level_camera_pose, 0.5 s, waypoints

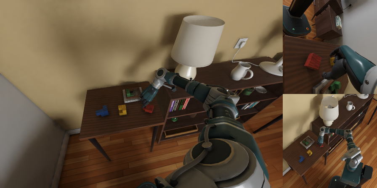R 28 602 480, -31 93 19, -51 0 -86, 45, tips 15 5 124, 15 87 126, 6 44 74, -10 40 66, -21 39 59. Base. Head -34 47. Camera 700, 0 73 68, 100 0 0
R507650370469593519449500414045t500500500i500500500m500500500r500500500l500500500 B500500500 E500500

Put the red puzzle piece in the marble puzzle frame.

R510654367459590514468500405045m500500499l499500499
